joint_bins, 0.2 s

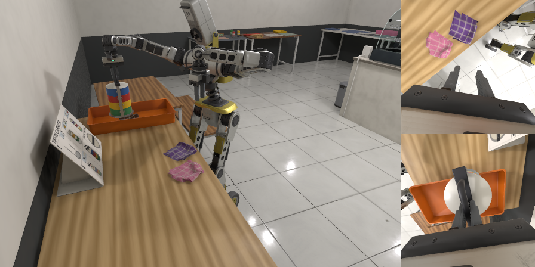R joints 123 56 -110 84 107 -99 -36, 473 -349 336, 1 0 -100, 89 -46 0, 11. L joints 123 54 -103 112 113 -96 -24, 382 223 327, -1 0 -100, -99 -17 1, 38. Torso joints 445. Base. Camera 1274 987 760, -67 -57 -48, -65 76 0

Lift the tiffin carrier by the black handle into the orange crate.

126 130 127 110 124 126 110 0 128 128 128 128 128 128 128 87 128 128 128 128
